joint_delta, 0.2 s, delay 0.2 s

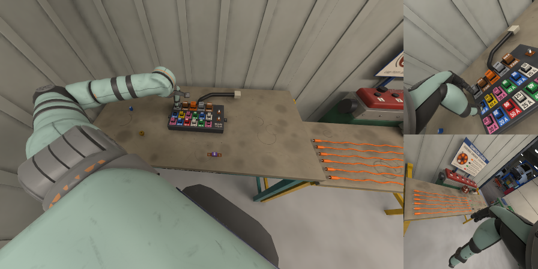R joints 37 136 -33 118 -91 60 -152, 355 -471 398, 0 0 -100, 91 -42 0, 81, tips 13 -10 103, 18 89 104, 3 90 105. L joints 7 80 -13 128 71 -97 107, 386 411 162, 0 -1 -100, -83 -56 0, 16, tips 12 -19 105, 13 -60 105, 6 -36 62. Torso joints 360. Base. Camera 64 42 599, 45 33 -83, 57 -82 -2

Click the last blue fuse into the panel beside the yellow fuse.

L443510510449478480617505t500503500i500497500m500500499 B500500500
